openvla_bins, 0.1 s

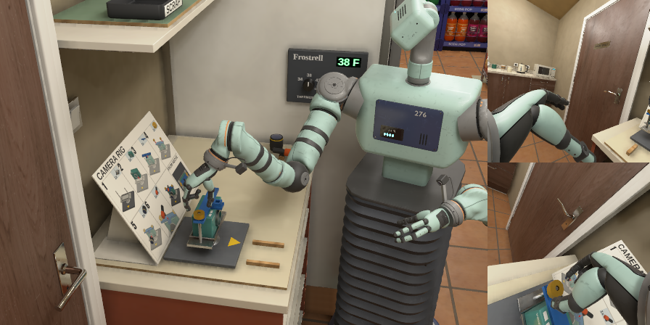R -116 111 1410, 1 88 48, -94 16 -28, 27, tips 12 12 105, 12 67 105, 5 37 62. L 375 160 1313, -87 31 38, 33 -22 92, 81, tips 13 10 103, 18 -89 104, 3 -89 105. Base. Camera 952, -1 -88 -48

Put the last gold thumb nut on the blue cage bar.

128 125 127 128 128 128 86 128 128 128 128 128 128 128 128 128 128 128 128 128 128 128 255 128 128 128 128 128 128 128 128 128 128 128 128
